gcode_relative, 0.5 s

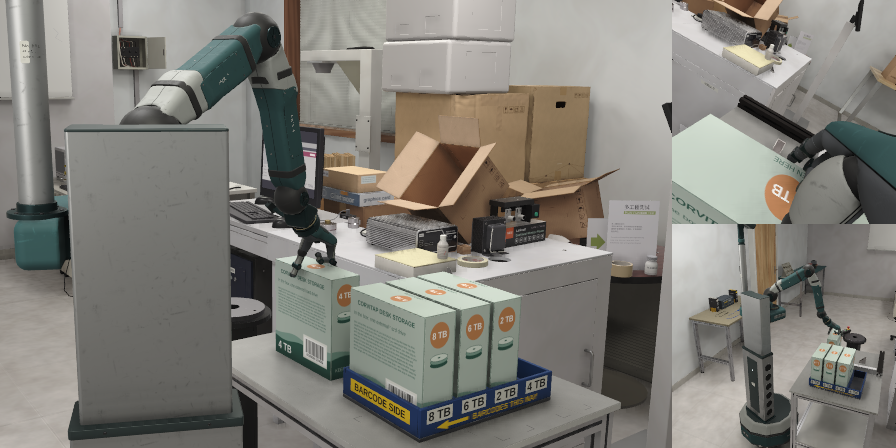R 453 -368 232, 26 11 -96, 39 -92 0, 72, tips 15 -12 123, 15 106 124, 6 43 74. Base. Camera -1323 -18 696, 96 -22 -19, -22 -98 1

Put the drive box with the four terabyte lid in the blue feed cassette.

G91 G1 X0.0 Y0.0 Z0.0 A0.0 B0.0 C0.0 S37.2
M100 (thumb) 0.0 14.3 2.0
M100 (index) 0.0 -20.9 2.2
